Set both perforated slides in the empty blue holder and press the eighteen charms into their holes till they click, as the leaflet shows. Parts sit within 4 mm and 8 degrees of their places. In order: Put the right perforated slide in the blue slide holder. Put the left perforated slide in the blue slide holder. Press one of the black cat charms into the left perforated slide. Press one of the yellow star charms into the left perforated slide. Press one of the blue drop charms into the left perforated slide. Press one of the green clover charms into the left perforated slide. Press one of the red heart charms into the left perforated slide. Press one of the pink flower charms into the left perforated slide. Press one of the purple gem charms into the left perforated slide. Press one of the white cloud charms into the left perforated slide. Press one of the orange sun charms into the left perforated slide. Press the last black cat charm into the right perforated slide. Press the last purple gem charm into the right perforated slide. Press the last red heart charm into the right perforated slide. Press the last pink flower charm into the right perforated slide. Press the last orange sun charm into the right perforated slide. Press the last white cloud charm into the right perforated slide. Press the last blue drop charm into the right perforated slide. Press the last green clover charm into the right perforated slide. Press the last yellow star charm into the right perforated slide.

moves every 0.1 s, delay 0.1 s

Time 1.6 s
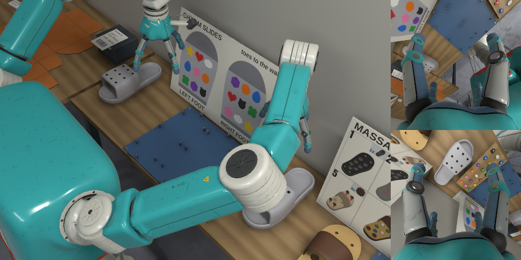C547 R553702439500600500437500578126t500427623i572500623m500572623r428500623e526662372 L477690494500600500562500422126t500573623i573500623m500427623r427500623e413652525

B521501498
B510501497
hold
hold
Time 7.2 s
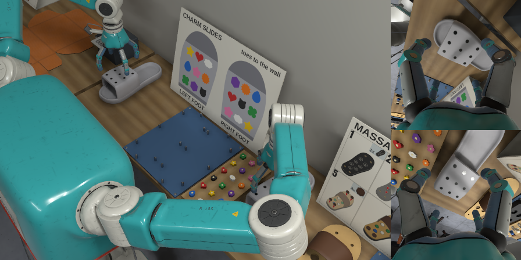C547 R547739427500600500557500418112t500437623i563500623m500563623r437500623e535681356 L434738547500600500444500583112t500563623i562500623m500438623r438500623e365662551

R499503497500489500500 L494505505501488500500
R499501499500493500500 L497502503500493500500
R499500499 L498500501
L498499501500499500500
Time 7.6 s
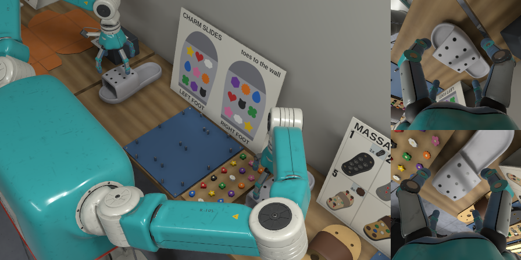C547 R547740427500600500566499425112t500437623i563500623m500563623r437500623e535682355 L432740548500600500434500575112t500563623i562500623m500438623r438500623e364663552

L499499500
R499499500
hold
hold
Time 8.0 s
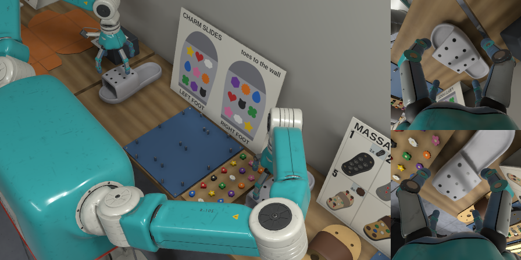C547 R547740427500600500566500425112t500437623i563500623m500563623r437500623e535682355 L432740549500600500434500575112t500563623i562500623m500438623r438500623e364663552

hold
hold
hold
R499497499 L499497499
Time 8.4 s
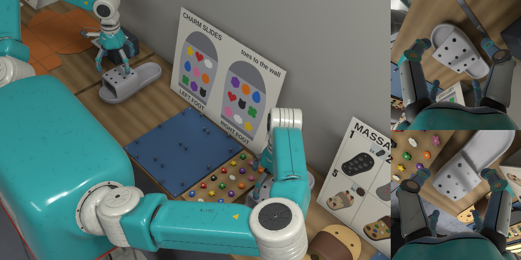C547 R547740427500600500566500425112t500437623i563500623m500563623r437500623e535682355 L432740549500600500434500575112t500563623i562500623m500438623r438500623e364663552

hold
hold
hold
R500503500 L501504500
